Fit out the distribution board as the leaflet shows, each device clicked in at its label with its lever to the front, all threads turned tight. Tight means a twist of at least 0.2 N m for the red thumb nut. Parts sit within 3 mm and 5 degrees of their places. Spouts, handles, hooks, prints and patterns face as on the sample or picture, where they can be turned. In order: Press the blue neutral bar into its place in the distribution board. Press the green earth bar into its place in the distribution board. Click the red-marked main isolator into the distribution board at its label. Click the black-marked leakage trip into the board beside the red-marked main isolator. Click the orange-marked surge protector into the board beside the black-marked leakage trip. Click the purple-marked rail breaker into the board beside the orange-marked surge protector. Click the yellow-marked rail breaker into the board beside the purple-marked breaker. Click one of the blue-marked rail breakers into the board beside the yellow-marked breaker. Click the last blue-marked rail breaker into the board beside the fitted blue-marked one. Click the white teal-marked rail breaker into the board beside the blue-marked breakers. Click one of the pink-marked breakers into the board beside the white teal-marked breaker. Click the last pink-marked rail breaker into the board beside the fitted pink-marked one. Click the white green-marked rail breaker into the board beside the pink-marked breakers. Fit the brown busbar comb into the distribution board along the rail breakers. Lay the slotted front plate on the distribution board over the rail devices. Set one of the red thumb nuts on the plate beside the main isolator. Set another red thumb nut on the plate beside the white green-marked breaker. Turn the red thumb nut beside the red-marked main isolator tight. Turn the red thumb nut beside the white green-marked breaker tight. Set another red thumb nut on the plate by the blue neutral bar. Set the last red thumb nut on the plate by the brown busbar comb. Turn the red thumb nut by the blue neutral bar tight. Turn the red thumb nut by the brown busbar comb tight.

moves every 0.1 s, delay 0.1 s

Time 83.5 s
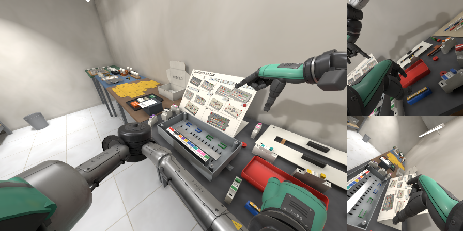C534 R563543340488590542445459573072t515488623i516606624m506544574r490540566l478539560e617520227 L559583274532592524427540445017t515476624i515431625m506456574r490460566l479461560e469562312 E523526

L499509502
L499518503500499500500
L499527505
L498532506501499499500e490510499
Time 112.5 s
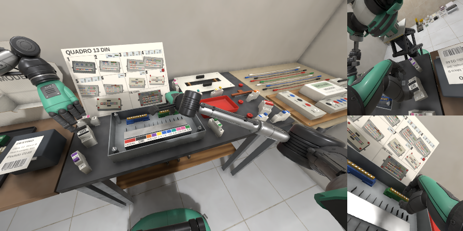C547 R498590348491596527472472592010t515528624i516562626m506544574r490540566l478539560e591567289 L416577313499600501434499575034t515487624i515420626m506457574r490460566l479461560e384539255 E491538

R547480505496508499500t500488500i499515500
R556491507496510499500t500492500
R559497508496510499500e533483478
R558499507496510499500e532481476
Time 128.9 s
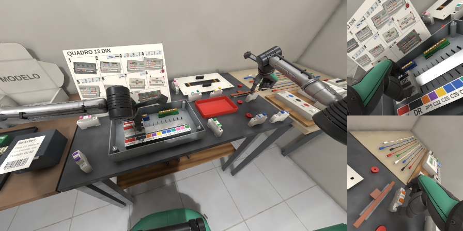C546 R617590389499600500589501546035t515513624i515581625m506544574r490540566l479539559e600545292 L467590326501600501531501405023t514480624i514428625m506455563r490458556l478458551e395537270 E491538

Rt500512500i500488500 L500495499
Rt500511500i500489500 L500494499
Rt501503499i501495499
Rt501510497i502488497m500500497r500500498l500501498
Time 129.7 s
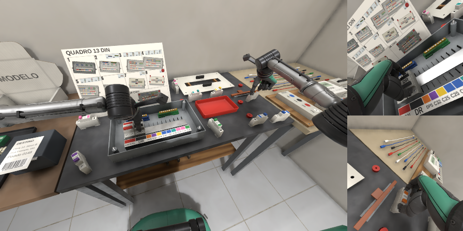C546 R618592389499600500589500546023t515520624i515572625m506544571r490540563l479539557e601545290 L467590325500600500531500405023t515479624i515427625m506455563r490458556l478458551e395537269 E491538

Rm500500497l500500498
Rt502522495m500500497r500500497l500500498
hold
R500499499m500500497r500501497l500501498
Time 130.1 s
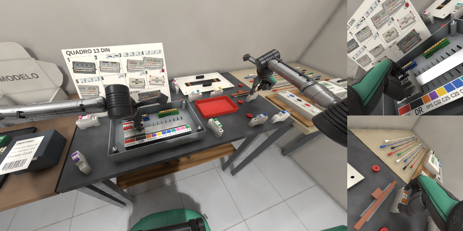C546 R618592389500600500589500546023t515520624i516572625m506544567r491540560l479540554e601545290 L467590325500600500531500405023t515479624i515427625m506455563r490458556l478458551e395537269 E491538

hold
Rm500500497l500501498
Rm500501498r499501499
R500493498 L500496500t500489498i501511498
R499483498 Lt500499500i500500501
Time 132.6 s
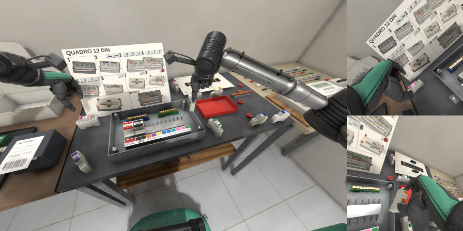C546 R520571346500600500515500599023t516520624i516572625m506545563r490543556l478542551e595545295 L413568332500600501516501401034t515487624i515420625m506457574r490459566l479461560e375531233 E491538

R443500475500484500500e466502516
R443499475500484500500e463501515
R444499476500484501500e462501513
R446500477500485501500e462501511
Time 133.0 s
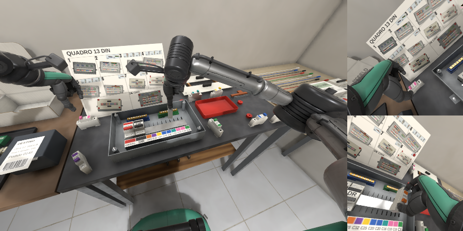C546 R492571334500600499488500599023t516520624i516572625m506545563r490543556l478542551e576546303 L414568332500600501516501401034t515487624i515420625m506457574r490459566l479461560e375531234 E491538

R454499480500488501500e467499508
R467499485500491501500
R481499491500494501500
hold
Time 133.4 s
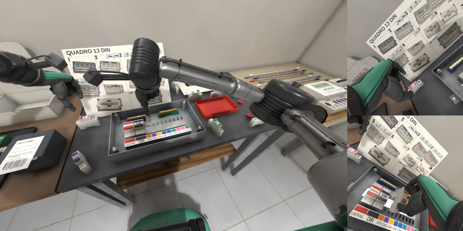C546 R476571327499600499473500596023t516520624i516572625m506545563r490543556l478542551e566545306 L414568332500600501516501401034t515487624i515420625m506457574r490459566l479461560e375531234 E491538

hold
hold
hold
hold
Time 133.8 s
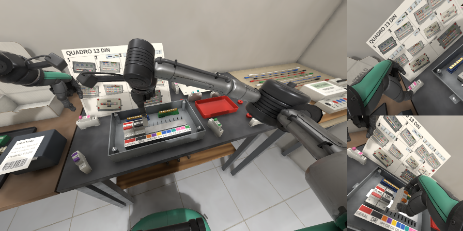C546 R474571326499600499471500596023t516520624i516572625m506545563r490543556l478542551e565545306 L414568332500600501516501401034t515487624i515420625m506457574r490459566l479461560e375531234 E491538

R499508499500500499500
R499519499500500498500
R500529500
R501533500
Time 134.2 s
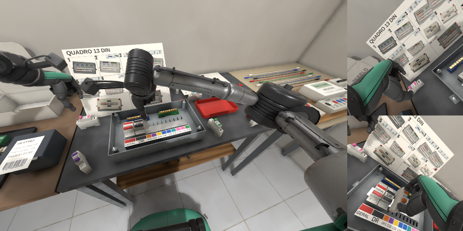C546 R473576326500600499471501596023t516520624i516572625m506545563r490543556l478542551e564547305 L414568332500600501516501401034t515487624i515420625m506457574r490459566l479461560e375531234 E491538

R501529500
R500521500
R500515500
R500512499
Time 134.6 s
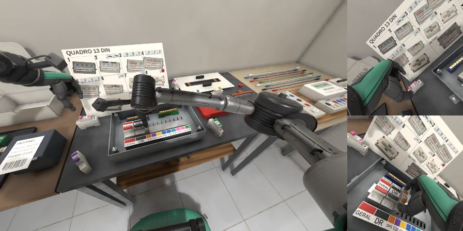C546 R473588326500600499471501596023t516520624i516572625m506545563r490543556l478542551e566553304 L414568332500600501516501401034t515487624i515420625m506457574r490459566l479461560e375531234 E491538

R500510499e501500500
R500509500e501500500
R501510500500500499500
R501513500500500499500
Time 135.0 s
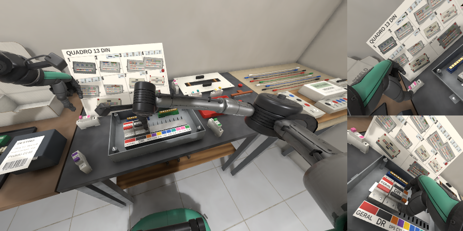C546 R473590326500600500471500596023t516520624i516572625m506545563r490543556l478542551e566554304 L414567332500600501516501401034t515487624i515420625m506457574r490459566l479461560e375531234 E491538

R501516500
R501519500t501521495i502479494
R501520500
R501519500
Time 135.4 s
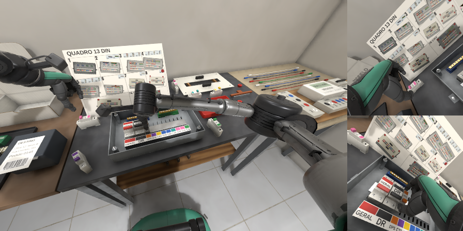C546 R473591327499600501471499596024t515520624i515572625m506545563r490543556l478542551e566554304 L414567332500600502516502401034t515487624i515420625m506457574r490459566l479461560e375531235 E491538

R501514500
R502507500
R501501500
R501496499
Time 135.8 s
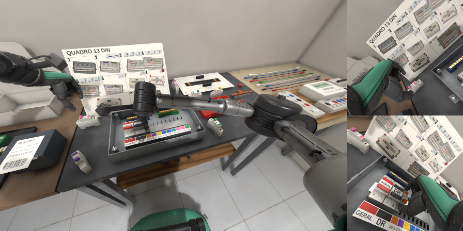C546 R473590326500600500471500596024t515519624i515571625m506545563r490543556l478542551e566554304 L414567332500600501516501401034t515487624i515420625m506457574r490459566l479461560e375531234 E491538

R501495499
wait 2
Rt500511498i501489498
Rt499500500i500499500
Rt500499500i500501500
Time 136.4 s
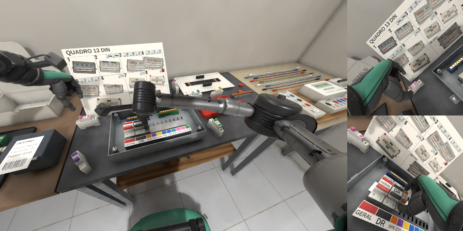C546 R474590326501600500471501596024t515520624i515572625m506545563r490543556l478542551e566554303 L414567331500600501516501401034t515487624i515420625m506457574r490459566l479461560e375531233 E491538

Rt500499500i500501500
Rt500498500i500502500
R500500500t500497500i500502500
Rt500496500i500505500m500499504r500499502l500499503
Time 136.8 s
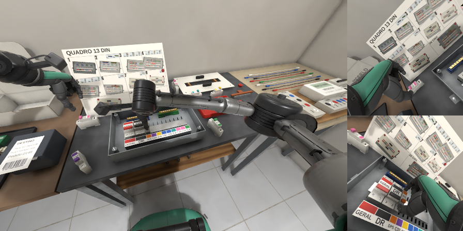C546 R473589326501600500471500596028t515517624i515575625m506545563r490543556l478542551e566554304 L414567332500600501516501401034t515487624i515420625m506457574r490459566l479461560e375531234 E491538

Ri500504500m500499507r500498506
Rt500499500m500498507r500499505l501498506
Rm500500506r500499503l500499503
Rm500500504r500500502
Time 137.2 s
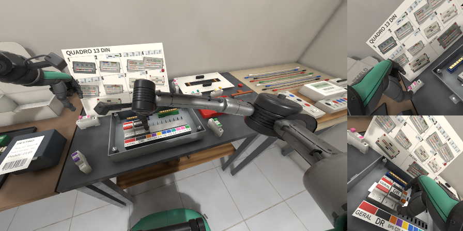C546 R473589326501600500471500596032t515514624i515579625m506543569r490541561l478540554e566553304 L414567332500600501516501401034t515487624i515420625m506457574r490459566l479461560e375531234 E491538

Rm500501503r500500502l500500502
R501494500r500500503 L503501497500499500500
R503484500500499500500m500500501 L509504493500497500500
R512477502500496500500t500498500i500502500r500500502l500500502 L516509487500493500500
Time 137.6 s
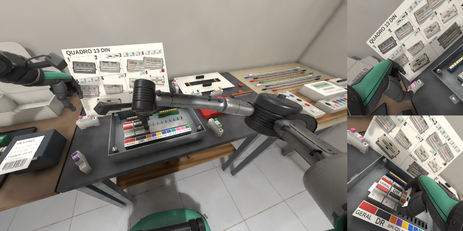C546 R474588326501600500471500596032t515514624i515579625m506544573r490541563l478540557e566553304 L414568331500600501516501401034t515487624i515420625m506457574r490459566l479461560e375531233 E491538

R527477505500492500500e531488496 L525513480499490500500
R542483509500488500500r500499501e549490489 L531515476499489500500
R554491511499485500500r500499501l501500501e561494479 L532516476500488500500
R560499512499484500500e565496470 L527514479500490500500
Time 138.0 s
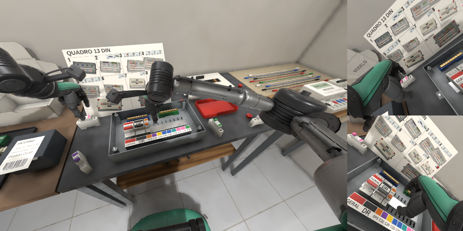C546 R484580329501600500460500592034t515513624i515581625m506543574r490541565l478540559e578549302 L424573324500600501529501404034t515487624i515420625m506457574r490459566l479461560e375532235 E491538

R561500513500483500500 L519509485500493500500
R560500513500483500500 L510506491499496500500
R560499513499483500500 L504503496
R560499513499483500500
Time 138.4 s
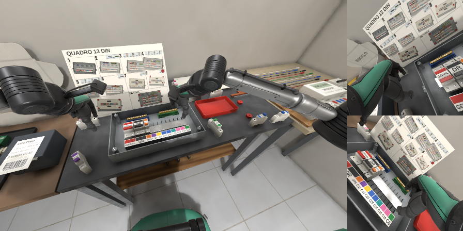C546 R509580334500600500439500579035t515513624i515581625m506543574r490540566l479540560e604547287 L432578317500600501540501408034t515487624i515420625m506457574r490459566l479461560e376533238 E491538

R560499513500482500500 L500500500500500500500
R561499513500482500500
R561499513500483500500
R560500512500483500500
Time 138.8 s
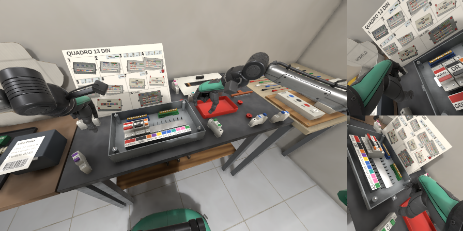C546 R536579340500600500421500561035t515513624i515581625m506543574r490540566l479540560e618542271 L432578317500600501540501408034t515487624i515420625m506457574r490459566l479461560e376533239 E491538

R559500512500482500500
R560499513499482499500
R560499513499482499500
R559499512500482500500
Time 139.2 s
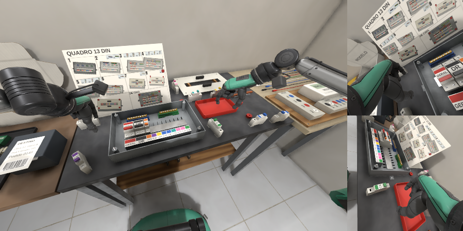C546 R562579346500600500408500539035t515513624i515581625m506543574r490540566l479540560e622540265 L432578317500600501540501408034t515487624i515420625m506457574r490459566l479461560e376533239 E491538

R559500512500482500500e494501512
R559500512500482499500 L500499500
R556499513500483498500
R546500510499486498500
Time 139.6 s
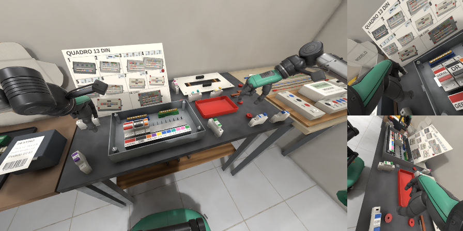C546 R587578351499600500401499514035t515513624i515581625m506543574r490540566l479540560e620540269 L432578317500600501540501408034t515487624i515420625m506457574r490459566l479461560e376533239 E491538

R533500507499490499500
R519500504500494499500
R507499502500497498500
hold
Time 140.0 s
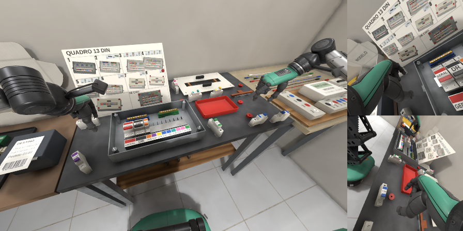C546 R603579354499600500400499499035t515513624i515581625m506543574r490540566l479540560e614541278 L432578317500600501540501408034t515487624i515420625m506457574r490459566l479461560e376533238 E491538

hold
R500500500
B500498504
B500493515
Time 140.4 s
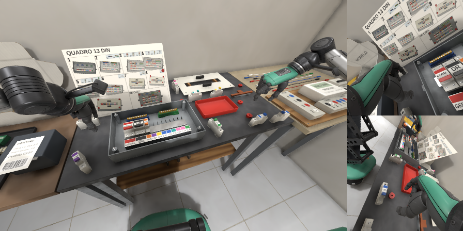C546 R603578354500600500400500498035t515513624i515581625m506543574r490540566l479540560e613541279 L432578317500600501540501408034t515487624i515420625m506457574r490459566l479461560e376533238 E491538

B500485531
B501477547
B501471559
B501468566
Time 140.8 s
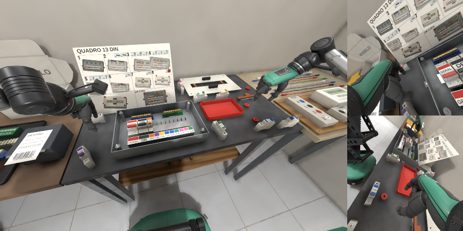C546 R603578355501600500400501498035t515513624i515581625m506543574r490540566l479540560e614541279 L433578317500600501540501408034t515487624i515420625m506457574r490459566l479461560e377533239 E491538

B502467569
B502467568
B502470562
B501475552
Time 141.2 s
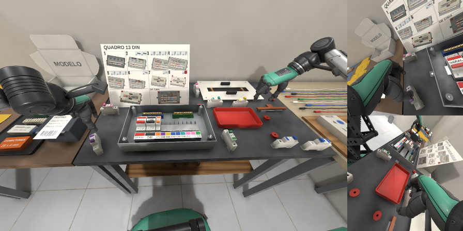C546 R603578355501600500400501498035t515513624i515581625m506543574r490540566l479540560e613541279 L432578317500600501540501408034t515487624i515420625m506457574r490459566l479461560e376533239 E491538

B501481539
B500489524
hold
hold
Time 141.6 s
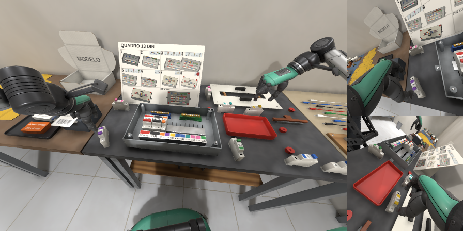C546 R603579354500600500400500498035t515513624i515581625m506543574r490540566l479540560e613541278 L432577317500600501540501408034t515487624i515420625m506457574r490459566l479461560e376533238 E491538

hold
hold
hold
hold
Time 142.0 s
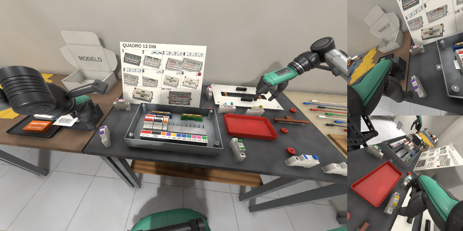C546 R603578355501600500400501498035t515513624i515581625m506543574r490540566l479540560e614541279 L432578317500600501540501408034t515487624i515420625m506457574r490459566l479461560e377533239 E491538

hold
hold
L500509499
L502518499
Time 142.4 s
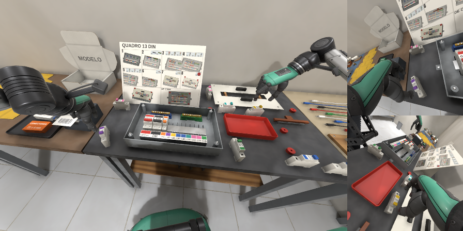C546 R603578354501600500400501498035t515513624i515581625m506543574r490540566l479540560e613541278 L432578317500600501540501408034t515487624i515420625m506457574r490459566l479461560e376533239 E491538

L502523499
L501524499
L501522500
L500518500t500497500i500503500
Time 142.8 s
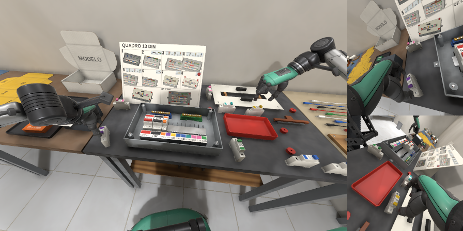C546 R603579354501600500400501498035t515513624i515581625m506543574r490540566l479540560e613541278 L433587317500600501540501408034t515487624i515420625m506457574r490459566l479461560e376536239 E491538

L500510499t500492500i500509500
Lt500488500i500512500
Lt500489500i500511500
Lt501497499i501504499
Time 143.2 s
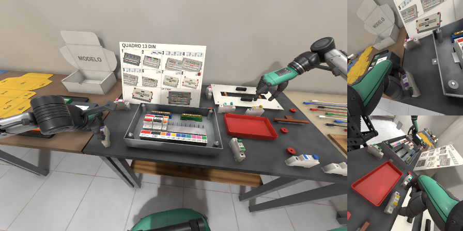C546 R603578354501600500400501498035t515513624i515581625m506543574r490540566l479540560e613541278 L433591317500600501540501408024t514481625i515426626m506457574r490459566l479461560e376537239 E491538

L500500500t502490497i502512497m500500497r500500498l500500498
Lt502482495i503519495r500500497l501500497
Lt501480495m500500497
Lt501478495i502520495m500500497r500500497l501499497
Lm500500497r500500497
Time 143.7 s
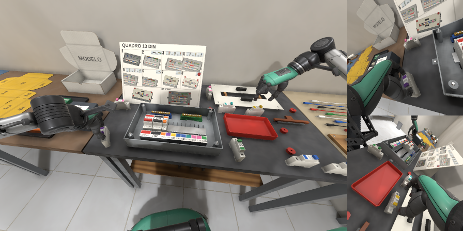C546 R603578354501600500400501498035t515513624i515581625m506543574r490540566l479540560e613541278 L433592317500600501540501408023t515480624i516428625m506457571r490460563l479461557e376537239 E491538

Li502521495m500500497l500500498
Lm500500497r500500497l500500498
hold
L500498500m500500497r500499497l500499498
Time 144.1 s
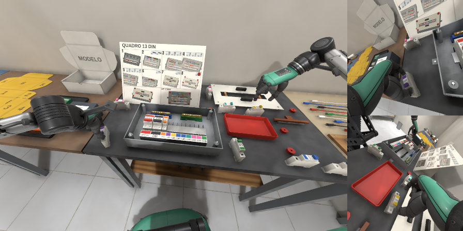C546 R603578354501600500400501498035t515513624i515581625m506543574r490540566l479540560e613541278 L433592317500600501540501408023t515480624i515428625m506457568r490460560l479460555e376537239 E491538

L500488500
L501476500
L506460502500502500500m500499498r500499498l500499498
L515450503500503500500e505484514
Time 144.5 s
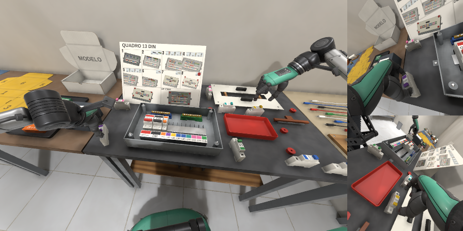C546 R603578354501600500400501498035t515513624i515581625m506543574r490540566l479540560e614541278 L433587317500600501540501408023t515480624i515428625m506457565r490459557l478460553e376536239 E491538

L529457506500506500500e509484525
L538472508500508500500m500499499r499499499e514487532
L534486507500508501500
L525494505500506500500
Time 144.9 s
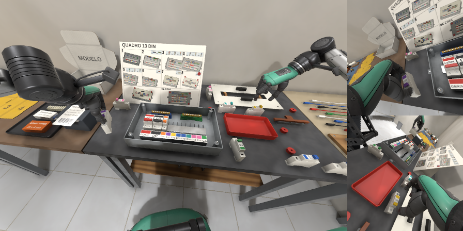C546 R603578354501600500400501498035t515513624i515581625m506543574r490540566l479540560e613541278 L444570319500600501532501405023t515480624i515428625m506456563r490458556l478459551e380530249 E491538

L526499504500506500500
L533499506500507500500
L546500509500510500500e524496533
L557500512500512499500e532495538
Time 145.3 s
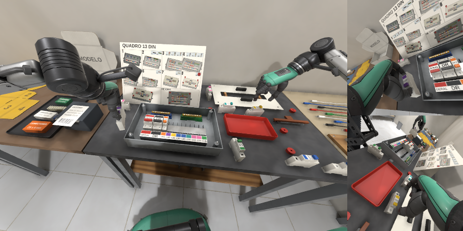C546 R603578355501600500400501498035t515513624i515581625m506543574r490540566l479540560e614541279 L457568322500600501523501403024t515480624i515428625m506455563r490458556l478459551e386529259 E491538

L563499512500513500500e537496539
L563499512500514500500e540499536
L559499511501513499500e540499530
L553501509501511499500e537500524
